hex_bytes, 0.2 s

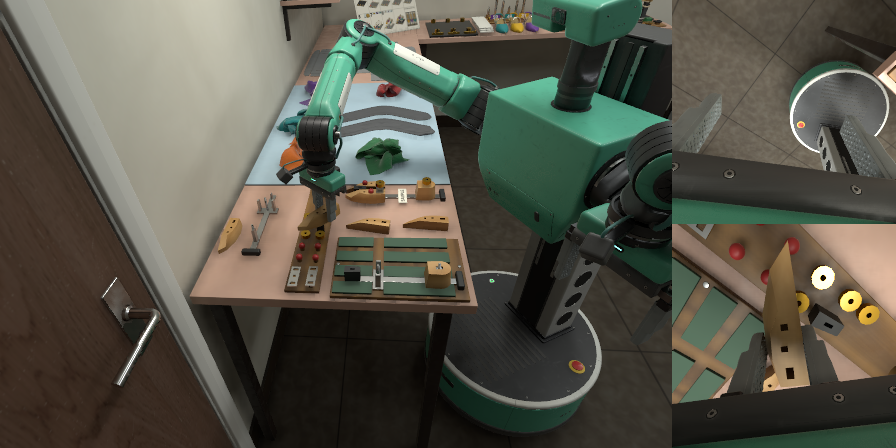R -65 577 759, 0 100 0, -70 0 72, 32. L 324 434 345, 0 100 0, -37 0 93, 110. Base. Camera 1492, -4 63 78, 100 7 0

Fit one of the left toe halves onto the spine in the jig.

87765B7FD7F37F39BDFFF800800800800800800000800800800
